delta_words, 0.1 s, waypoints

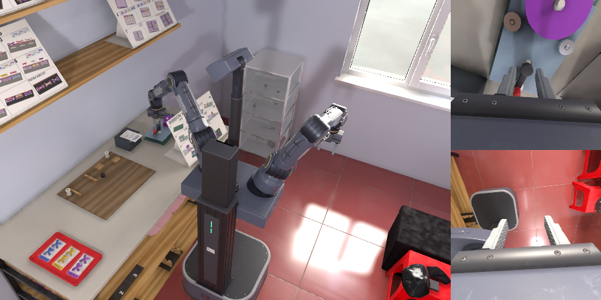R 553 1134 1389, 0 100 0, 89 0 -46, 62. L -365 1351 1844, 0 100 0, 100 0 -9, 33. Base. Camera 1441, 3 64 77, 100 -4 0

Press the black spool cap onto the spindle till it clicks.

R right 1 near 1 tipaway 0 L left 20 up 50 near 40 tipaway 0 open 8 B500500499
